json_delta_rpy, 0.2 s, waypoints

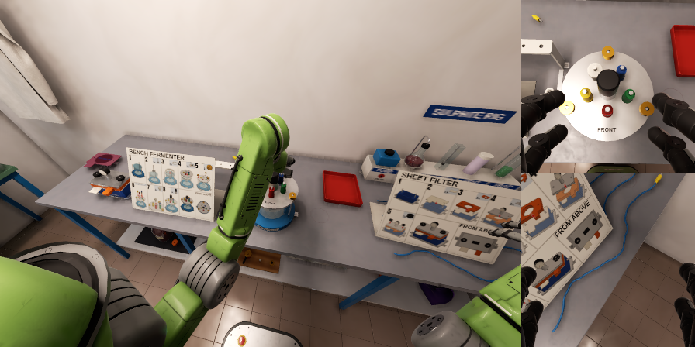R 424 -612 1120, 33 -47 -82, -82 -57 0, 126, tips 18 -74 147, 18 74 147, -18 74 147, -18 -74 147. L 543 70 1168, 56 0 -83, 1 -100 0, 80, tips 18 48 147, 18 -48 147, -18 -48 147, -18 48 147. Base. Camera 111 15 1572, 69 15 -70, 21 -98 0

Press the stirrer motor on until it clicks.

{"right": {"position": {"x": 0.8, "y": -0.1, "z": -0.5}, "rotation": {"roll": -0.1, "pitch": 0.0, "yaw": 0.0}, "thumb": {"thumb_x": 0.0, "thumb_y": 0.1, "thumb_z": 0.0}, "index": {"index_x": 0.0, "index_y": -0.1, "index_z": 0.0}, "middle": {"middle_x": 0.0, "middle_y": -0.1, "middle_z": 0.0}, "ring": {"ring_x": 0.0, "ring_y": 0.1, "ring_z": 0.0}}, "left": {"position": {"x": -16.5, "y": 0.1, "z": 11.2}, "rotation": {"roll": 0.2, "pitch": 0.6, "yaw": 0.1}, "grip": 0.64, "thumb": {"thumb_x": 0.0, "thumb_y": 0.2, "thumb_z": 0.0}, "index": {"index_x": 0.0, "index_y": -0.3, "index_z": 0.0}, "middle": {"middle_x": 0.0, "middle_y": -0.3, "middle_z": 0.0}, "ring": {"ring_x": 0.0, "ring_y": 0.4, "ring_z": 0.0}}, "base": {"forward": 0.1, "left": 0.0, "turn_left": 0.0}}
